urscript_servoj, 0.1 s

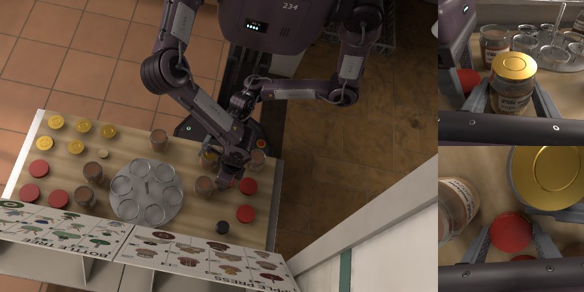R joints 86 3 -129 85 -51 -1 -81, 415 -9 906, 0 0 -100, -96 26 0, 58. L joints 9 16 -95 88 65 -20 -158, 361 -74 927, 88 -33 -34, -35 -94 0, 57. Torso joints 903. Base. Camera 953 -112 2227, -44 4 -90, -17 98 13
servoj([1.5093, 0.0555, -2.2540, 1.4914, -0.8818, -0.0116, -1.4210]) # right
rq_move(121) # right
servoj([0.1570, 0.2877, -1.6542, 1.5319, 1.1410, -0.3542, -2.7561]) # left
rq_move(122) # left
set_torso([0.903])
set_base([0.000, 0.000, 0.0000])

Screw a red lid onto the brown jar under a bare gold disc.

servoj([1.5191, 0.0622, -2.2441, 1.5055, -0.8925, -0.0107, -1.4304]) # right
rq_move(150) # right
servoj([0.1574, 0.2896, -1.6548, 1.5392, 1.1437, -0.3553, -2.7609]) # left
rq_move(153) # left
set_torso([0.901])
set_base([0.000, 0.000, 0.0001])
